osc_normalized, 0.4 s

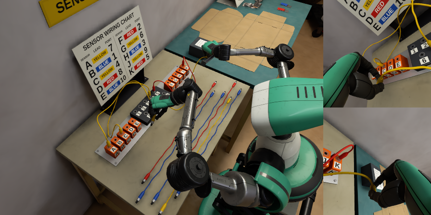R 558 -356 1016, 9 -44 -89, 87 -40 29, 2, tips 18 34 124, 16 57 126, 6 45 63, -11 43 56, -22 42 50. L 563 145 1017, 9 32 -94, -93 -31 -19, 1, tips 15 -36 124, 16 -59 126, 7 -45 63, -10 -43 56, -22 -42 51. Base. Camera 224 624 1805, 34 -53 -78, -83 -55 2

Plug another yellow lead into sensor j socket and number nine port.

[0.116, 0.081, 0.169, 0.265, -0.254, -0.236, 1.00, -0.017, -0.003, 0.000, 0.000, 0.000, 0.000, 0.000, 0.000, 0.000, 0.000, 0.000, 0.000, 0.000, 0.000, 0.000, 0.144, -0.286, 0.127, -0.348, -0.186, 0.166, 0.99, -0.001, -0.003, 0.002, 0.001, -0.009, 0.005, 0.000, 0.000, 0.000, 0.000, 0.000, 0.000, 0.000, 0.000, 0.000, 0.000, 0.000, 0.000]
